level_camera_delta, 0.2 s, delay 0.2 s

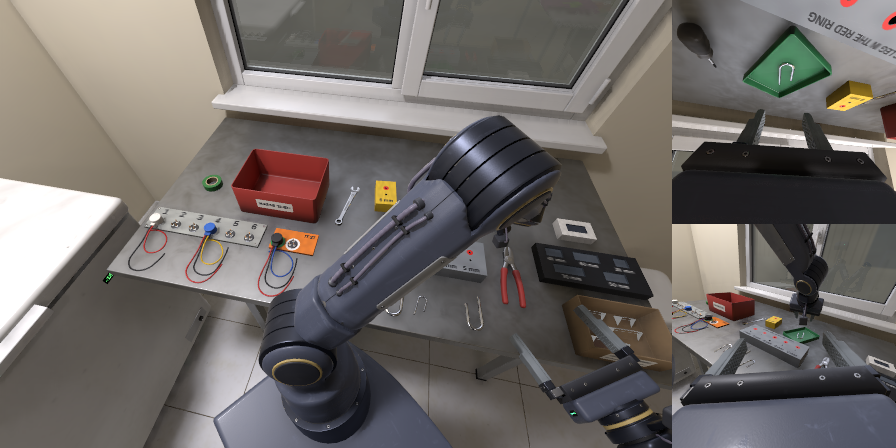R 356 488 159, -31 7 95, 92 -22 32, 110. L 339 560 518, -3 70 71, -100 0 -5, 54. Camera 695, 0 79 61, 100 0 0

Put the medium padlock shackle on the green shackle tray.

done
